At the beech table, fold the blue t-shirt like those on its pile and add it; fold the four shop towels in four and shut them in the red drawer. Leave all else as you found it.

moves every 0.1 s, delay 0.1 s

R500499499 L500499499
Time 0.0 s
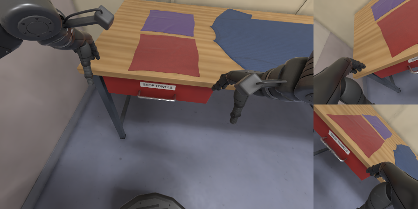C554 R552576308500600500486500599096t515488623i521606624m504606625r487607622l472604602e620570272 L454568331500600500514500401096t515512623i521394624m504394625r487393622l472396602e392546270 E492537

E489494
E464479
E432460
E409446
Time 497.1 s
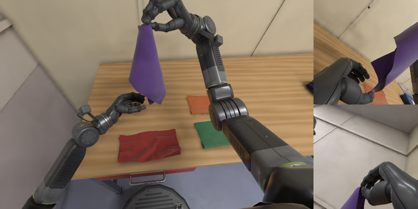C550 R495535347414521454482402490000t515546622i520558625m504556625r488552621l472554609e557589313 L486600335598507517517499402031t515476625i521431625m504430625r488429622l472428610e410626237 E494549

L515498500
L510499500
hold
hold
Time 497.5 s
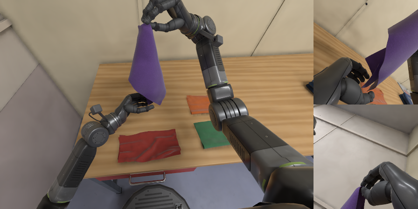C550 R495535347414521454482402490000t515546622i520558625m504556625r488552621l472554609e557589313 L493600335598508517517499402030t515476625i521431625m504430625r488430622l472428610e417629239 E494549

hold
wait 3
L499499498
hold
L500499499
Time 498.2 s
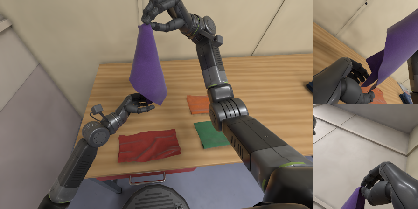C550 R495535347414521454482402490000t515546622i520558625m504556625r488552621l472554609e557589313 L493600335598508517517499402030t515476625i521431625m504430625r488430622l472428610e417629239 E494549

hold
hold
hold
hold
hold
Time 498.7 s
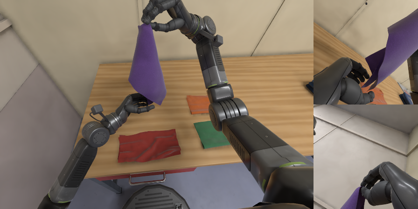C550 R495535347414521454482402490000t515546622i520558625m504556625r488552621l472554609e557589313 L493600335598508517517499402030t515476625i521431625m504430625r488430622l472428610e417629239 E494549

hold
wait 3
Lt500499500
Lt500497500i500501500m500501500r500502500l501503500
Lt501491498i500504499m500502499r500504500l501505500
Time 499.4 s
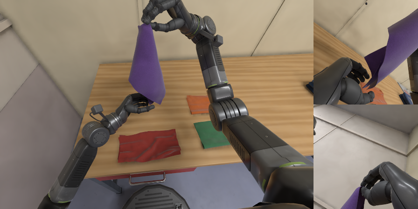C550 R495535347414521454482402490000t515546622i520558625m504556625r488552621l472554609e557589313 L493600335598508517517499402030t515476625i521431625m504430625r488430622l472428610e417629239 E494549

Lt500496500i500504500m500504500
Lt500494499i500503500m500502500r500505500l500504500
Lt499502501i500500501r500502500
Lt500498500i500504500m500505500r500504500l500504500
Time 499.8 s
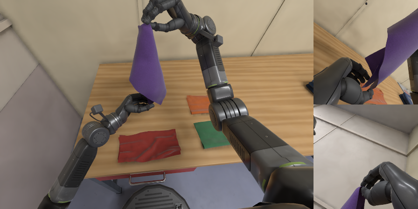C550 R495535347414521454482402490000t515546622i520558625m504556625r488552621l472554609e557589313 L493600335598508517517499402020t515469624i521435625m504434625r488435622l473433610e417629239 E494549

L500499500t500498500i500505500
Lt500496500i500506500m500505500r500505500l500504500
Lt500497500i500504500m500504500
Lt500497499i500502499m500501499r500504500l500504500
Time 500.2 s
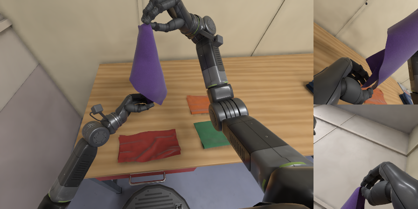C550 R495535347414521454482402490000t515546622i520558625m504556625r488552621l472554609e557589313 L493600336598507517517499402013t515467624i521440626m504439625r488440622l473437610e417629239 E494549

Lt501490497i500506498m500503499
Lt500497500i500505500m500504500r500504500l500505500
Li500502501m500503501r500505500l500506500
Lt499501502i500502501m500503501r500505500l500506500
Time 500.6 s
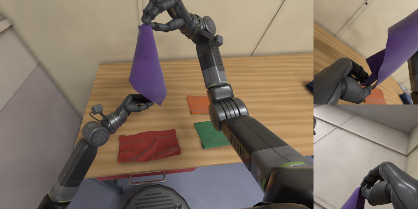C550 R495535347414521454482402490000t515546622i520558625m504556625r488552621l472554609e557589313 L493600336598508517517499402002t516461623i521445625m504443625r488444622l472442610e417629239 E494549

L500499499t499498501i500505500m500505500r500505500l500506499
Lt500497501m500505500r500505500l500506499
Lt500495500i500506499m500505500r500505500
Lt500493500i500506499m500506500
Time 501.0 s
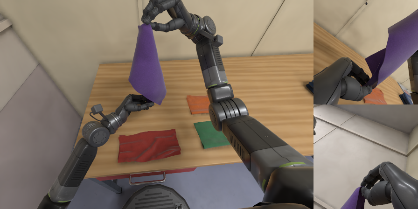C550 R495535347414521454482402490000t515546622i520558625m504556625r488552621l472554609e557589313 L493600336598508517517499402000t515462625i521448626m504447626r488450622l472450609e417629239 E494549

Lt500492499m500507499
Lt501489497i499507498m500504498
Lt502478492i498511496m501507496
Lt503470488i498516494m501509495
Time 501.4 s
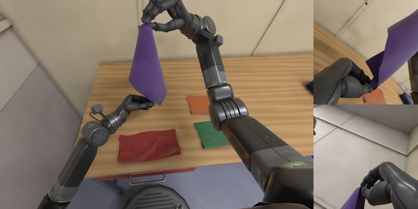C550 R495535347414521454482402490000t515546622i520558625m504556625r488552621l472554609e557589313 L493600336598508517517499402000t515462626i521448626m503449627r488453622l472451609e417629239 E494549

hold
hold
hold
hold
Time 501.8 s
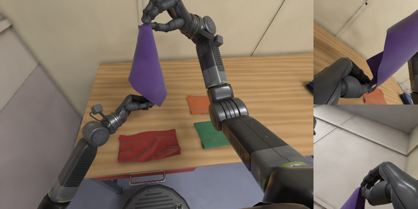C550 R495535347414521454482402490000t515546622i520558625m504556625r488552621l472554609e557589313 L493600336598508517517499402000t514461626i520448626m503449627r488453622l472451609e417629239 E494549

hold
hold
hold
hold
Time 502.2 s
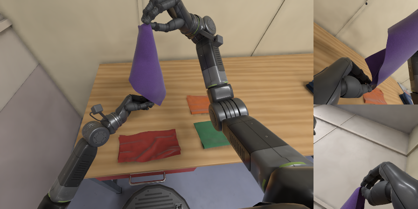C550 R495535347414521454482402490000t515546622i520558625m504556625r488552621l472554609e557589313 L493600336598508517517499402000t514460626i520447626m503449626r488453622l472451609e417629239 E494549

hold
hold
hold
hold
hold
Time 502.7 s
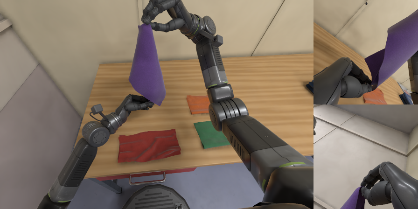C550 R495535347414521454482402490000t515546622i520558625m504556625r488552621l472554609e557589313 L493600336598508517517499402000t515460626i520447626m503450626r488453622l472451609e417629239 E494549

hold
hold
R501498499499500500500 L499498499501500500500
R502499499498501500500
R503499499498502500500 L498498499502501500500
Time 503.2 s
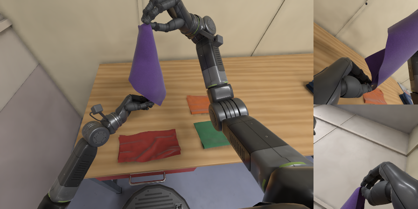C550 R495535348414521454482402490000t515546622i520558625m504556625r488552621l472554609e557589313 L493600336598507517517500402000t515460626i520447626m503450626r488453622l472451609e417629239 E494549

R504499499497502500500 L497497499504502500500
R506499499495503500500 L495495499505503501500
R507500499493504500500 L493494499506503501500
R509501499492505499500 L491492498508504500500
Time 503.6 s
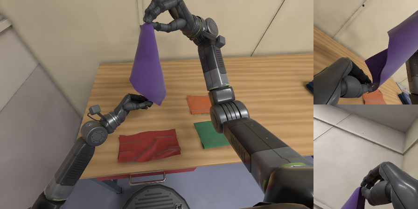C550 R496535348412519456481402496000t515546622i520558625m504556625r488552621l472554609e558591311 L492599336599507515515504401000t515460626i520447626m503450626r488453622l472451609e412627240 E494549

R510501499491505499500 L491491498510505500500
R511501500490506499500 L489490499510505501500
R511502500489506500500 L488490500511505501500m502507496e468475513
R512503499488507500500 L487488501512505501500
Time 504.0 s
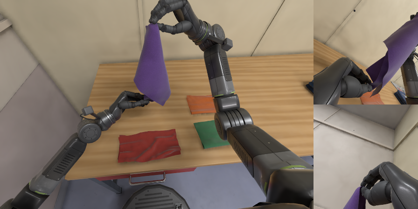C550 R500535348409515460480402509000t515546622i520558625m504556625r488552621l472554609e563597308 L488596335599506510509517402000t515459626i520447626m503451626r488453622l472451609e399619245 E494549

R514504499487508499500e523516483 L487485501513506501500
R515504498486509499500 L488483499514507500500
R515505499486509499500 L489482499515508500500
R514506499486508499500 L489482500515508501500
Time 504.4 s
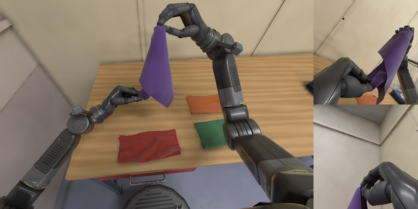C550 R505537349406509468481406529000t515546622i520558625m504556625r488552621l472554609e572603301 L483591335600507503501533406000t515459626i520447626m504451626r488453622l472451609e400619246 E494549

R514506499485508499500 L488481500515507501500
R514508499485508499500 L487480500515507501500
R515511499485509499500 L487479500515507501500
R516515499486509499500 L487477501514507501500
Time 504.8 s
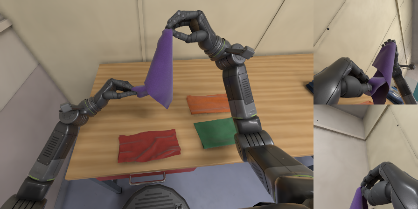C550 R510540349403505478484415550000t515546622i520558625m504556625r488552621l472553609e581608293 L477584335599508494491552415000t515458625i520446627m505456623r488453622l472451609e405621249 E494549

R516519499486508499500 L487476502514507500500
R516522498486508499500 L488475502514507500500
R515524498486508498500e532500471 L489474502515507501500
R514525497486509498500 L489473502515507501500
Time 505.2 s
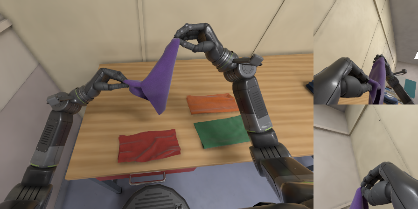C550 R517548350401504489490427567000t515546622i520558625m504556625r488552621l472554609e592611283 L472575336598511487483568428000t515458625i520446627m505456623r488453622l472451609e407619258 E494549

R512525497486509499500 L490473502514507501500
R509524497485508499500 L492474502514507501500e500484527
R506522497485508499500 L495474503514507501500
R502519497485508498500 L497475503514507501500
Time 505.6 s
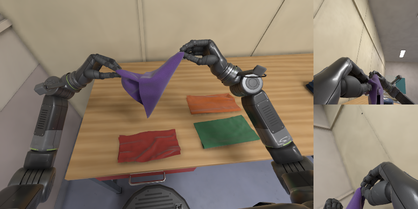C550 R522558349400504501498442582000t515546622i520558625m504556625r488552621l472553609e605608272 L468565337597516480475580446000t515458625i520446627m505456623r488453622l472451609e408614268 E494549

R499516496486508498500 L499475503514507501500
R496512495488506498500 L501478503513506501500
R498510495490506499500e533432507 L502482502511505501500
R500509496491506500500e522442507 L502484502510505500500
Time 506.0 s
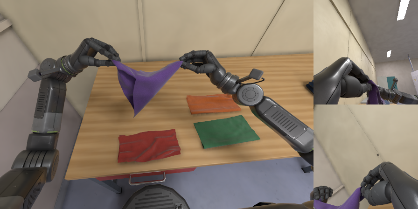C550 R521565348401508510506459591000t515546622i520558625m504556625r488552621l472553609e621589269 L468555338594522475470589465000t515458625i520446627m505456623r488453622l472451609e410607279 E494549

R499512497489507499500e513453508 L502481502511505500500
R496513496487508498500e507466508 L504479503512506501500
R494514495486509498500e502476509 L506477503513507501500
R493513494486508498500 L507478503513507501500
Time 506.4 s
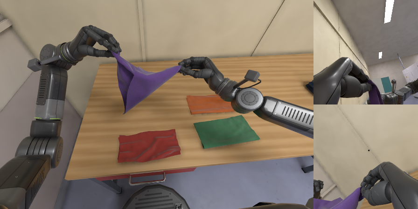C550 R521570348402510518515473595000t515546622i520558625m504556625r488552621l472553609e628570272 L469549339592527472467593481000t515458625i520446627m505456623r488453622l472451609e413600287 E494549

R492511494487507498500 L507480503512505501500
R491509494489506498500e496489512 L507483502511504501500
R489507494491504499500e495481516 L507485502509504500500
R491505495492504499500e494472518 L506487501508504500500
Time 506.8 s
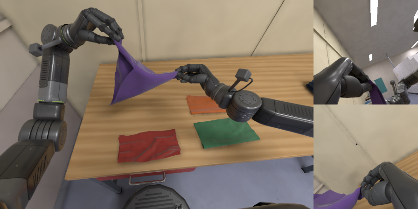C550 R519575346405516526525490596000t515546622i520558625m504556625r488552621l472553609e627565276 L472541341589533469465594500000t515458625i520446627m505456623r488453622l472451609e418590296 E494549

R493504496494504499500e493468518 L505489501506503501500
R495503497495503499500e491469516 L504491500505502501500
R496501498496502499500e493477512 L503493500504502500500
R497500498e494483508 L502495499
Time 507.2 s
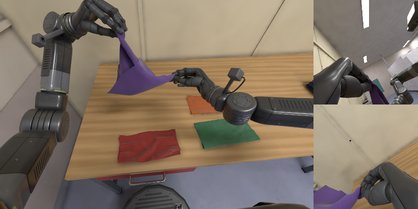C550 R516577345406519529530498595000t515546622i520558625m504556625r488552621l472553609e624553283 L474537342587537468464593510000t515458625i520446627m505456623r488453622l472451609e421584299 E494549

Re497491504 L501497499
hold
hold
R499499499
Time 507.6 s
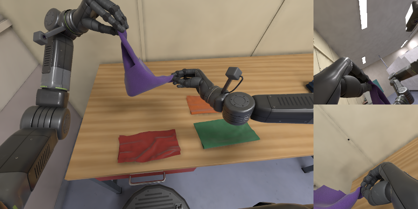C550 R516578345407521530531500595000t515546622i520558625m504556625r488552621l472553609e623549285 L475536342587537468465593512000t515458625i520446627m505456623r488453622l472451609e421583300 E494549

hold
R499499499500501500500
hold
L498499498
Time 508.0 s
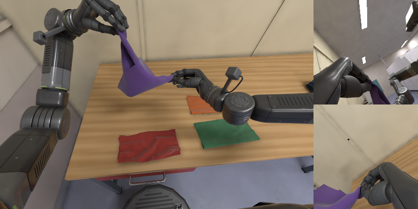C550 R516578345407521530531500595000t515546622i520558625m504556625r488552621l472553609e623549285 L475536342587537468465593512000t515458625i520446627m505456623r488453622l472451609e421583300 E494549

hold
hold
hold
hold
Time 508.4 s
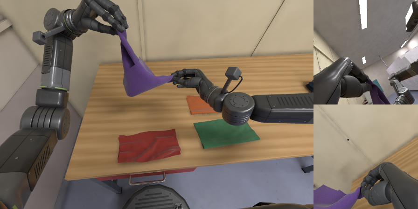C550 R516578345407521531531500595000t515546622i520558625m504556625r488552621l472553609e623549285 L475536342587537468465593512000t515458625i520446627m505456623r488453622l472451609e421583300 E494549

hold
hold
hold
hold
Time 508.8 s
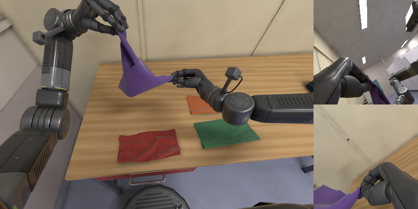C550 R516578345407521531531500595000t515546622i520558625m504556625r488552621l472553609e623549285 L475536342587537468465593512000t515458625i520446627m505456623r488453622l472451609e421583300 E494549

hold
hold
hold
hold
